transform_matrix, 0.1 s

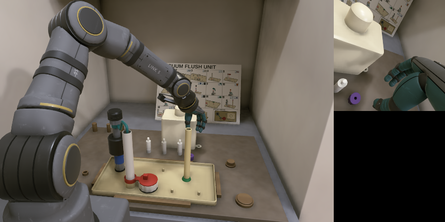R 532 -231 140, -2 2 -100, 77 -64 -3, 36, tips 13 15 104, 18 63 105, 3 64 106. Base. Camera -222 -237 541, 91 12 -40, 13 -99 0
matrix: 0.639 0.769 -0.022 0.532 0.770 -0.638 0.022 -0.231 0.003 -0.031 -1.000 0.140; gripper: 0.036; thumb: 0.013 0.015 0.104; index: 0.018 0.063 0.105; middle: 0.003 0.064 0.106
base: 0.000 0.000 0.000

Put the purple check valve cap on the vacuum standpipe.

matrix: 0.847 0.532 -0.002 0.540 0.532 -0.847 -0.003 -0.221 -0.003 0.001 -1.000 0.076; middle: 0.003 0.063 0.106
